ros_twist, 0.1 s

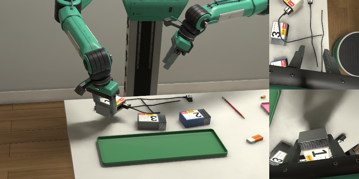R 754 -276 68, -21 17 -96, -67 -74 1, 60. L 634 -41 186, -6 -46 -89, -99 12 0, 44. Camera 2137 -403 865, -88 14 -46, 13 99 5

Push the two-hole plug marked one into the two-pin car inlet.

right_twist: {linear: {x: 0.047, y: -0.108, z: -0.092}, angular: {x: -0.02, y: 0.00, z: -0.45}}
right_gripper: {position: 0.050}
left_twist: {linear: {x: -0.001, y: -0.004, z: 0.001}, angular: {x: 0.00, y: 0.00, z: 0.00}}
left_gripper: {position: 0.044}
